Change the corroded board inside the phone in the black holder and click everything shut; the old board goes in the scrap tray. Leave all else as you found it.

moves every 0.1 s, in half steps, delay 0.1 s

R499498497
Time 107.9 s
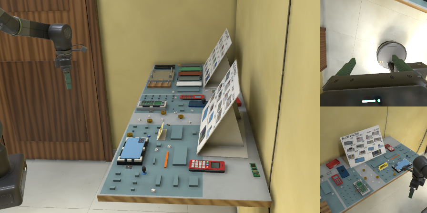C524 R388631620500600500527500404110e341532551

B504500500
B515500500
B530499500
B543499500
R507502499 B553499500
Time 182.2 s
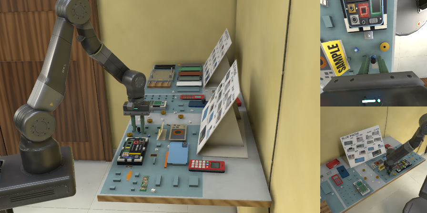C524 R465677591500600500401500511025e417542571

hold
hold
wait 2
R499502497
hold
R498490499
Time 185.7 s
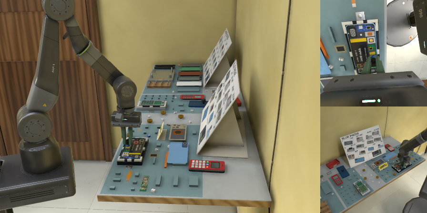C524 R457672553493600501401493510012e411535550

R501514498504500539500
R501516498505500537500
R501518498502500534500
R500518500502500521500
R498516499500500504500
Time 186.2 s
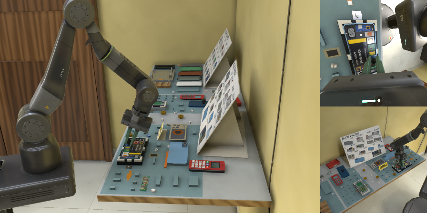C524 R458672554460591504409460509012e427542551

R496500498499500484500
R497484501496496470500
R499472511497472472500
R504466526499444482500
R511476553501432487500
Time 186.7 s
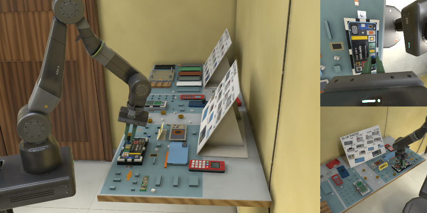C524 R458668555475597499403475496012e418538551

R514488575503432488500
R517496587505432489500
R518498590507432490500
R518500590509432491500
R517502589511430490500
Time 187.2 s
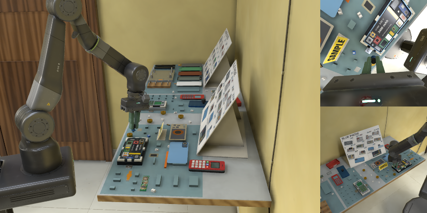C524 R462666576489599490424485436012e412537560

R516504586510432492500
R513508577511432494500
R511516553513432495500
R505520528512436497500
R499512511508460497500
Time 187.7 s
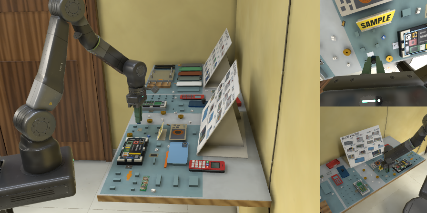C524 R466668596500600497478497402012e412540569

R499502502
R499498497
hold
hold
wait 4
R497524497500498500500
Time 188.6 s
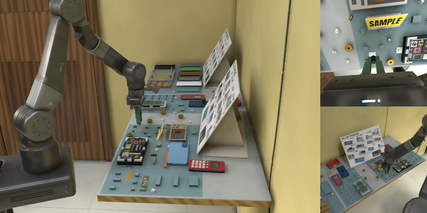C524 R466669597501600500489500401012e412540569

R495548498
R498540499
R500518500
R498508499
R498508499
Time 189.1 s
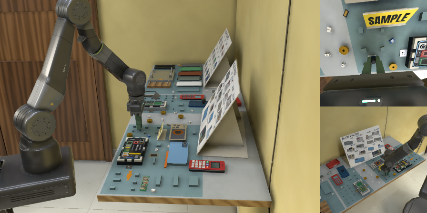C524 R466677597501600500490500400012e416543573

R498504499
R498498499
R498488499
R499474497
R498456490
R493446477
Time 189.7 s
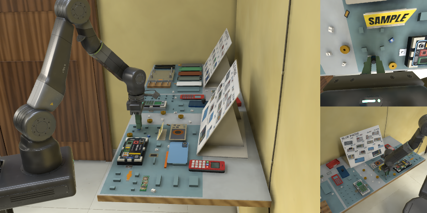C524 R466675597501600500490500400012e415542572

R487454446
R482468415
R479484398
R477496393
R478504395
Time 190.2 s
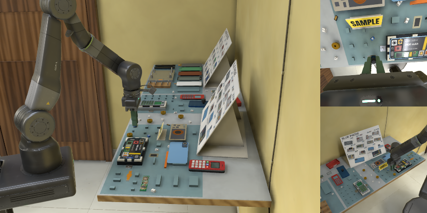C524 R462665580501600500490501400012e407535559

R479508402
R483516431
R490522460
R496516485
hold
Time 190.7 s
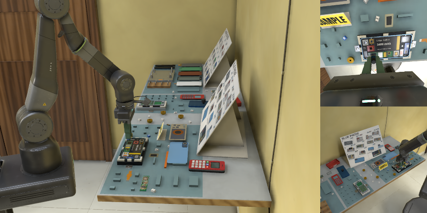C524 R458668559501600500490500400012e406533551

R500500500
hold
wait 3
R499500502
hold
hold
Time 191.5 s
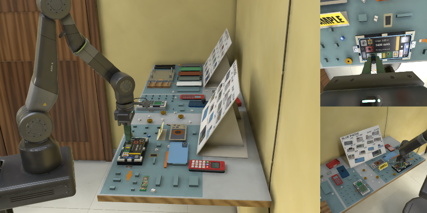C524 R458669558501600500490500400012e406534551

hold
R501508498
R501516498500502500500
R501514498
R500508500497500501500
R497506501486500502500
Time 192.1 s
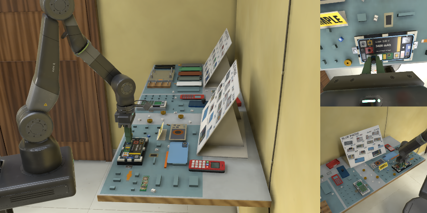C524 R458672558501600500489500401012e409535552

R499504502472500503500
R498508504467500505500
R498510504465500504500
R501512503468500503500
R501514503471500502500
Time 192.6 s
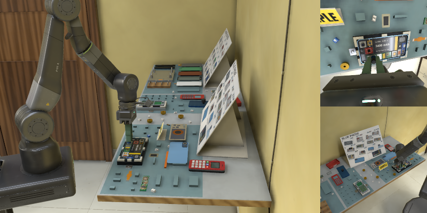C524 R458672559498597476490476403012e412537560

R499516502481500502500
R500512500497500501500
R498502499513500500500
R498490495523500497500
R497490483
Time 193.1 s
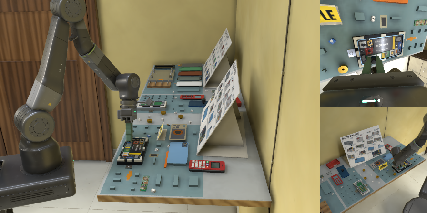C524 R458672559497594465490465407012e414539564

R496494470
R495500467502500501500
R495500472
R497506483
R498512495498500499500
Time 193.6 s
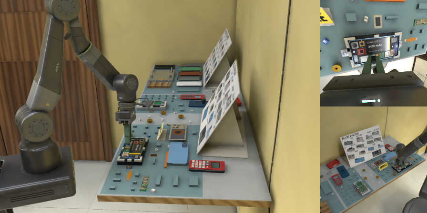C524 R458671553498596473490473404012e411537558

R500514500
R500514500
R500514500
R500512500504500500500
R499498497516500499500
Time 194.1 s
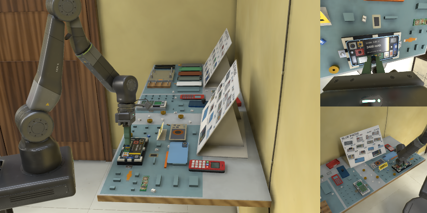C524 R458672552498596472490472405012e413537558

R499482493528500497500
R502468477523500497500
R504466458512500499500
R506478428507500499500
R508492405507500499500
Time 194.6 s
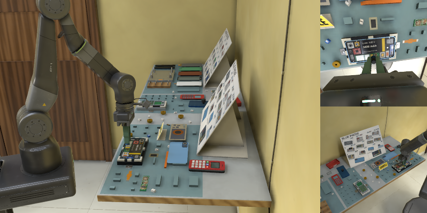C524 R458667547500599488490488401012e406533549

R510498392507502499500
R510500392504500500500
R511502395504500500500
R509506403504500500500
R506514430504500500500
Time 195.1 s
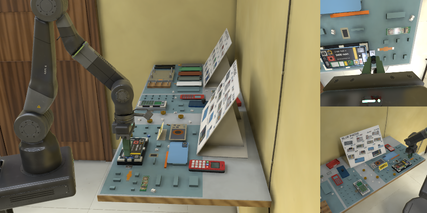C524 R461666520500600496490496401012e408533537

R503520460504500500500
R501514483503500499500
hold
hold
hold
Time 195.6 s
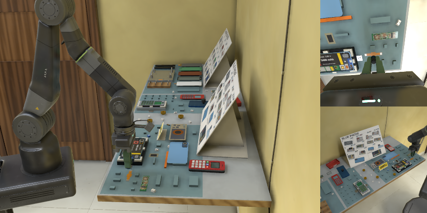C524 R463669509501600500490500401012e413535532

R499526502
R499548502
R499542502
R499520502
R498508499
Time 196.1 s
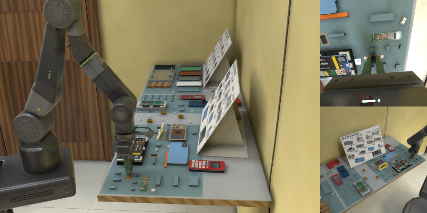C524 R463676509500600499490499401012e420538531

R498508499
R497502501
R499498502502502501500
R499486502
R500474500500500500500
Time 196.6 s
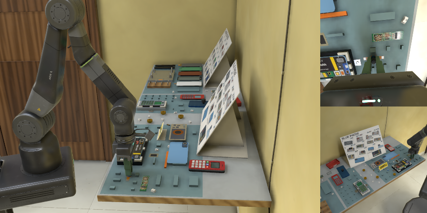C524 R462677510501600500489500401012e421538531

R498462505
R496456514
R491458538
R488464565
R485478581
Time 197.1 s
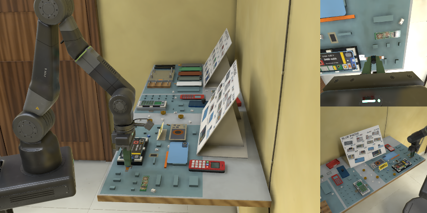C524 R462668513501600500489500401012e411534534

R485494586
R486506584
R487512576
R490516550
R495520526
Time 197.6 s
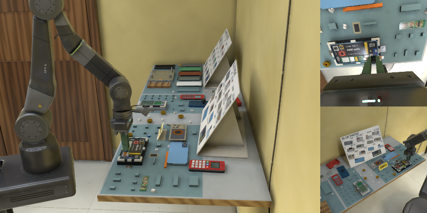C524 R458666535500600499489499401012e404532542

R498514510
hold
R497500501500498500500
hold
R500500500
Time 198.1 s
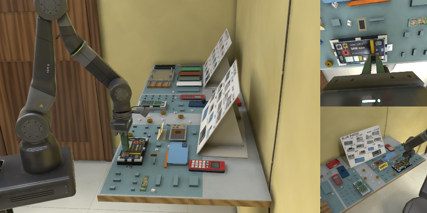C524 R457669538500600500490500401012e407533543

R500508500
R502516501
R502514501
R500508500498500499500
R497504501487500500500
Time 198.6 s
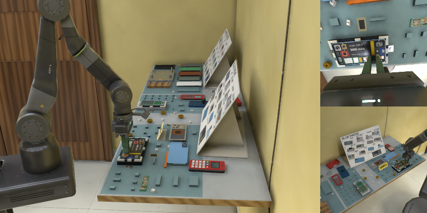C524 R458672539500600500490500401012e410534544

R499504502474500504500
R498506504470500504500
R500508504468500503500
R501510503470500504500
R501512503474500504500
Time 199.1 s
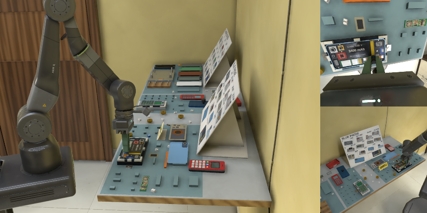C524 R458672539498598478490478403012e412535550

R499514502484500501500
R500510500496500500500
R498496499509500500500
R501482498516500499500
R514472498519500498500
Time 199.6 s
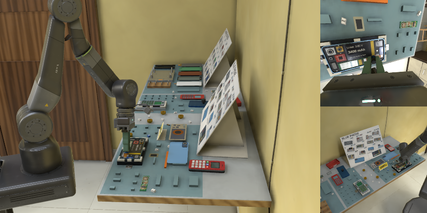C524 R458672539497595468491468406012e414537554

R534468502519500498500
R559478505519500498500
R582490504518500499500
R589502503518500499500
R582508504517500497500
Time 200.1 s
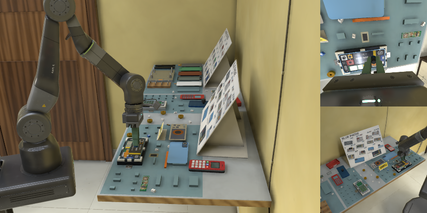C524 R470666540499599485490485402012e413536548

R557514504518500495500
R531518503517500497500
R510512502510500498500
hold
hold
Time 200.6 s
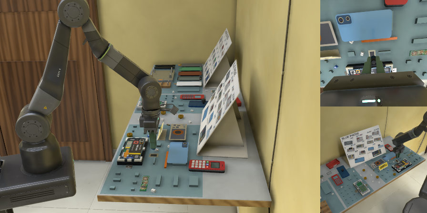C524 R484669541500600499490499401012e424540546

hold
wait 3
R497500501502500501500
hold
hold
hold
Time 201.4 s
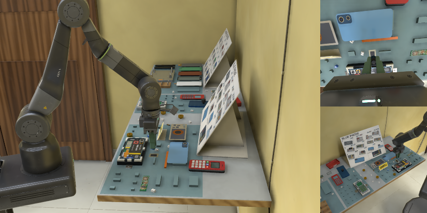C524 R483670542500600500490500400012e424540546

R496524498
R496548498
R498540499
R500518500
R498508499
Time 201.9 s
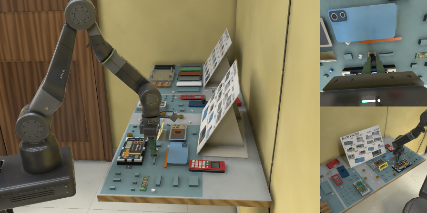C524 R483677541500600500490500401012e429543547

R498508499
R498502499
R498498499
R498488499
R496474500
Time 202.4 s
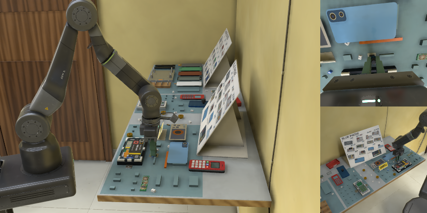C524 R483677541500600500490500401012e430543547

R490456498
R481448494
R452454480
R424468470
R409486463
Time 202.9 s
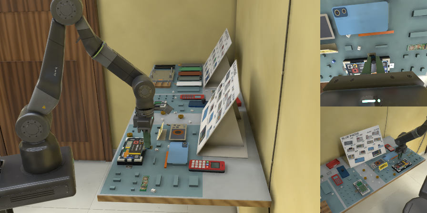C524 R476667538500600500490500401012e419537544

R413502465
R436516475
R466520487
R486514496
hold
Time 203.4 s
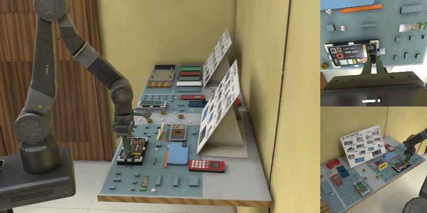C524 R460669532500600500490500401012e408533541

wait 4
R500500500
hold
hold
hold
R499508502
R499516502
R499516502
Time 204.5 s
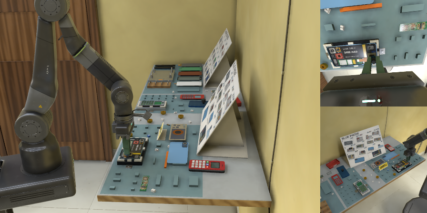C524 R460670532500600500490500401012e409534541

R500510500498500499500
R499504502487500500500
R499506502472500503500
R498508504465500504500
R500510504465500504500
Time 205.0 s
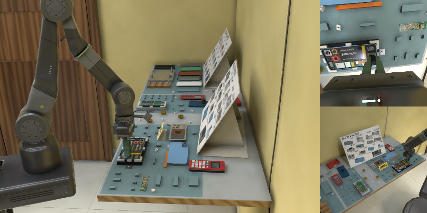C524 R460672532499599490490490401012e412535544

R500514504467500505500
R500516504472500505500
R500516504484500501500
R499512502498500499500
R500500500514500498500
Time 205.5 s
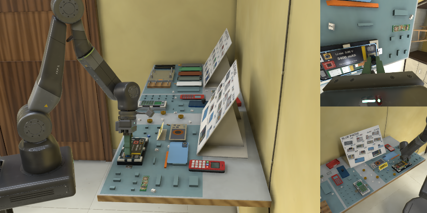C524 R460672533497592462491462408012e417538552

R499484497525500498500
R499478497532500497500
R497476497535500496500
R498478495535500496500
R499480497532500497500
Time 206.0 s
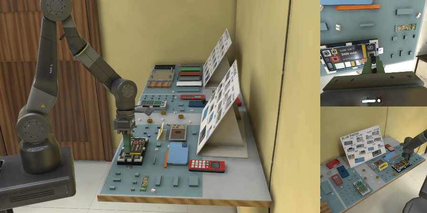C524 R459668532499599484490484402012e409534545

R500488500521500498500
R500496500
hold
R500500500500500500500
hold
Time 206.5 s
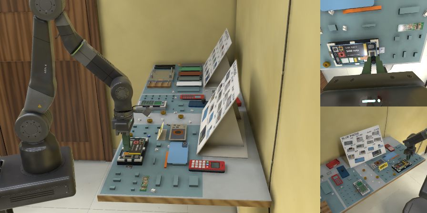C524 R460665532500600500490500401012e405532540

R499498502
R505486509
R516474518
R538478542
R559486564
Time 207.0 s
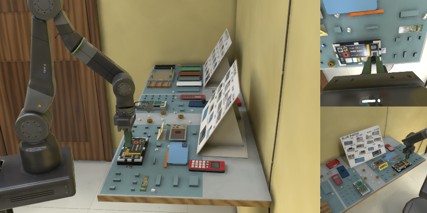C524 R462662535500600500490500401012e404532541

R571494576
R572498579
R572500579
R572500579
R572500579
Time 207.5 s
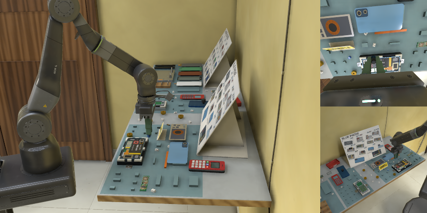C524 R481661556500600499490499401012e415536549

R572500579
R570500578
R570500578
R569506575
R563516569
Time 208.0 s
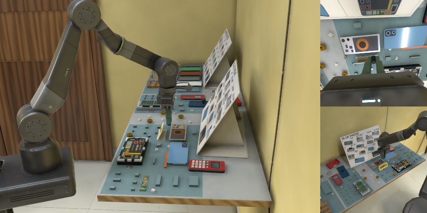C524 R501661578500600499490499401012e428545561

R541526545
R519530522
R505520504
R500506500
hold
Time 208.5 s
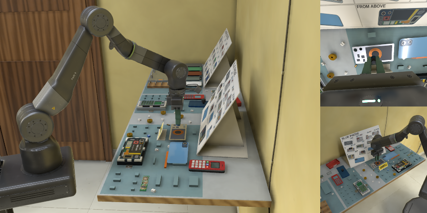C524 R509667586500600500490500401012e437553568

hold
hold
hold
R497498497
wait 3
R498524499
R500548500
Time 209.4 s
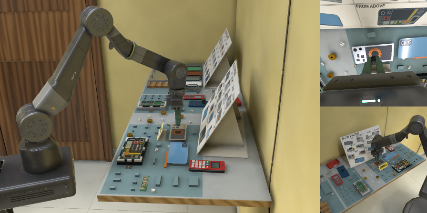C524 R509667586500600500490500401012e437553568

R500540500
R498518499
R496508498
R498506499
hold
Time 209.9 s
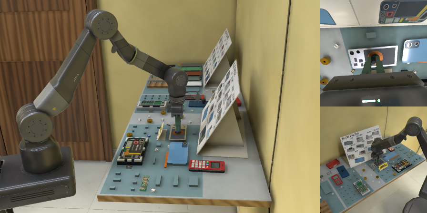C524 R509675586500600500490500401012e440556569

R500498500
R500488500
R499474497
R492456494
R482448485
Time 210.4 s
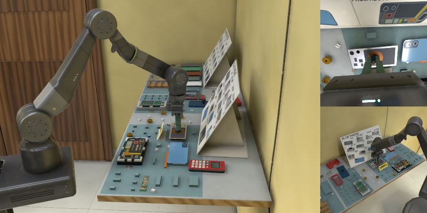C524 R509673586500600500490500401012e439555569

R459456466
R435470446
R422482436
R420494435
R420500435
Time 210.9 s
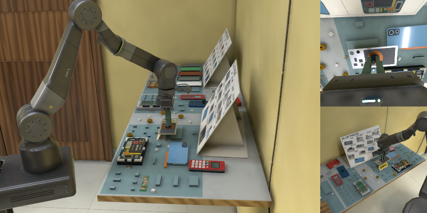C524 R496663576500600500490500400012e427544561

R418500434
R418498434
R419500432
R422504436
R427512443
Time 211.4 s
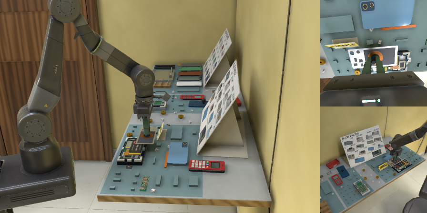C524 R475664557500600500490500401012e413536551

R450520460
R474526479
R492518494
hold
R498500499
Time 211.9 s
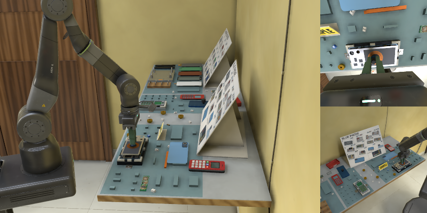C524 R464669548500600500490500401012e410534547

hold
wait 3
R502500501
hold
hold
R497498501
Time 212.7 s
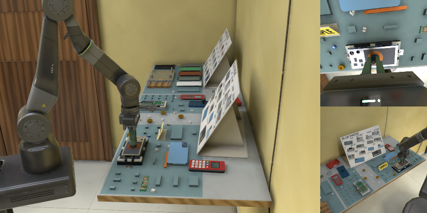C524 R464669548500600500490500401012e410535548

hold
R498504499
R496512498
R496516498
R498512499
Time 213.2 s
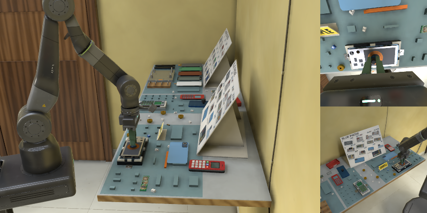C524 R463670548500600500490500401012e411535548

R498506499493502501500
R497504501481502502500
R498506504472500503500
R498508504467500505500
R499510502467500505500
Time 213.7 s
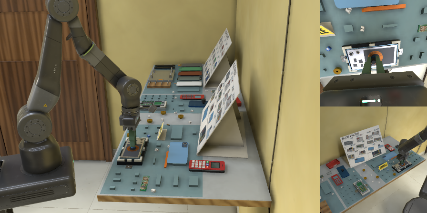C524 R463671548499599488489488401012e414536552

R499514502470500504500
R499514502479500502500
R499516502491500500500
R498508499504500502500
R498492499513500500500
